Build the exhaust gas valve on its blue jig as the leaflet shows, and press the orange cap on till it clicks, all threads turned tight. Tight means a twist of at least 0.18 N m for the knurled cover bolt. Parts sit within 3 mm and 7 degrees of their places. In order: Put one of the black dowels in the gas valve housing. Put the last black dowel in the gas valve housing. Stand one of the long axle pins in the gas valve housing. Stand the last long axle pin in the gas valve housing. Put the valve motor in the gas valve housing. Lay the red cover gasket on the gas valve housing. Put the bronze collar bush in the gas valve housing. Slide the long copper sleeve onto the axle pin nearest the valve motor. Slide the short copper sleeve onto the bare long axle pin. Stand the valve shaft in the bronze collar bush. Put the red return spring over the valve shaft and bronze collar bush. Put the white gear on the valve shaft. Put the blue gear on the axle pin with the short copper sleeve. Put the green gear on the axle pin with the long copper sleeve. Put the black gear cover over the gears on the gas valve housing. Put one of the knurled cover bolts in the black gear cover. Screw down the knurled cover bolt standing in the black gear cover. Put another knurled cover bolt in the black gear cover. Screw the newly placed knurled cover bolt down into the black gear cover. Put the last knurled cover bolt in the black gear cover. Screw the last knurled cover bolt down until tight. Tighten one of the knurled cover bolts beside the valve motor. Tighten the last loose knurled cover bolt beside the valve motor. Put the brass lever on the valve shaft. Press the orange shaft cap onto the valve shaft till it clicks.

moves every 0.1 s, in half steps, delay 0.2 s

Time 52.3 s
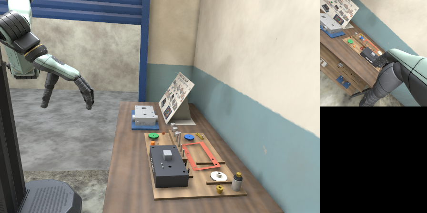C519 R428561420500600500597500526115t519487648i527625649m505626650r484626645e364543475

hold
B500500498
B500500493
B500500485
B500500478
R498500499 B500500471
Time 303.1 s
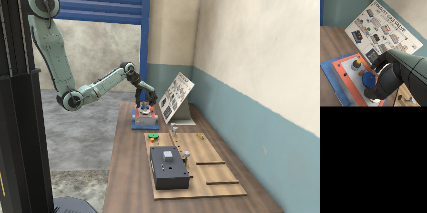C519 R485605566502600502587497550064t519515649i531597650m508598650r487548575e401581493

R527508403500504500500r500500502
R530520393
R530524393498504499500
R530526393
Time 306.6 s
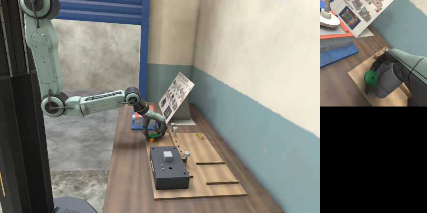C519 R501628506503600501590497544048t520520649i531587650m508587650r487548580e390583479

Rt501515498i499494499m500494499r500500496
Rr500500496
R500490500i499493499m499493498r500500497
R500470500r500500497
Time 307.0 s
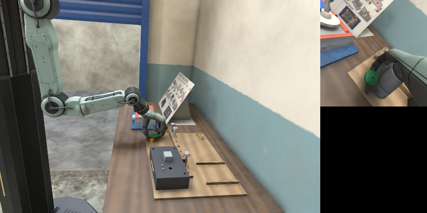C519 R501628506503600501590497544046t520522648i531587650m508587650r487548577e390583479

R498442508r500500497
R495414520r500501497
R490402538r500501497
R485404560
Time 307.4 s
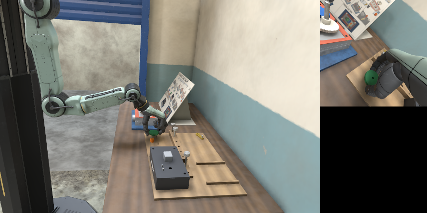C519 R501621507503600501590497544045t520522649i530587650m508587650r487549573e391583479

R479414582r500501497
R475428598
R475442607
R473456613502498501500r500502499
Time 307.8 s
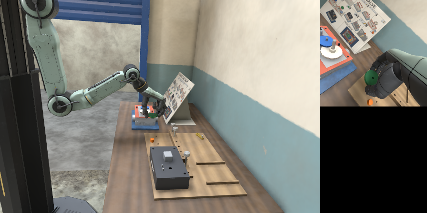C519 R498601519503600501590497543045t520522649i530586650m508587650r487550569e397583481

R472466615
R470474616
R470484616
R470496619502498501500
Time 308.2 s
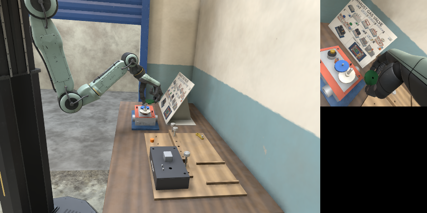C519 R492591543503600501590497544045t520522649i530586650m508587650r487552567e403581489

R473516606
R479540582
R487552552
R494550524
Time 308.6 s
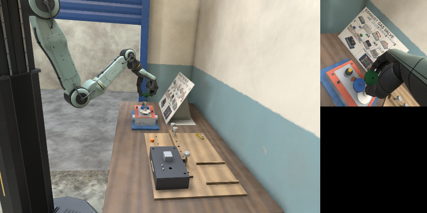C519 R486590568502600501590498544045t520522649i530586650m508587650r487552567e407579499

R497536505
R499518497
hold
hold
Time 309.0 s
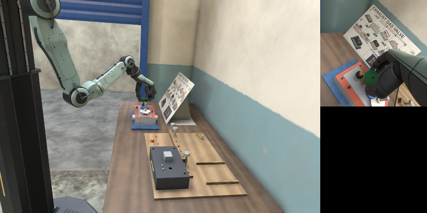C519 R484600576502600501589498545045t520522649i530586650m508587650r487552567e405579500

hold
R500506500
R499512502
R499514502
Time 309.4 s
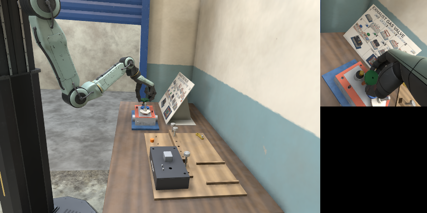C519 R484601576502600502589497545045t520522649i530586650m508587650r487552567e405579499

R500512500
Rt499513498m501494499
hold
hold
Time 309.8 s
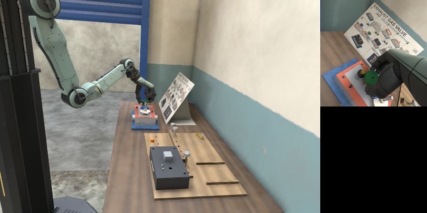C519 R484604576502600501589497545045t520522649i530586650m508587650r487552567e404579499

R500512500
R500522500
R500522500t502513498m499493498
R500514500
